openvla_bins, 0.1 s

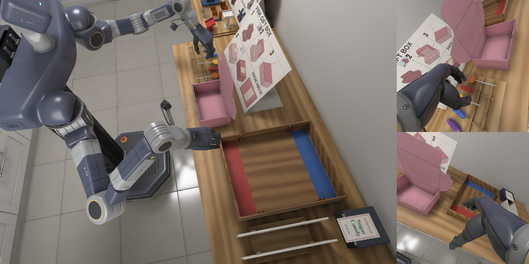R 5 25 830, 1 22 97, 98 -19 4, 96, tips 15 -12 123, 21 106 124, 4 106 125, -13 107 122, -28 104 102. L 24 -381 1129, 5 52 85, -83 -46 33, 41, tips 15 -19 124, 24 -75 125, 6 -75 126, -10 -40 66, -21 -39 60. Base. Camera 1798, -5 -46 -88

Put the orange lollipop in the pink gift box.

128 128 128 128 128 128 255 128 128 128 128 128 128 128 128 128 128 128 128 128 128 128 135 131 132 125 123 119 109 128 128 128 128 128 128 128 128 128 128 128 128 128 128 128 128 128 128
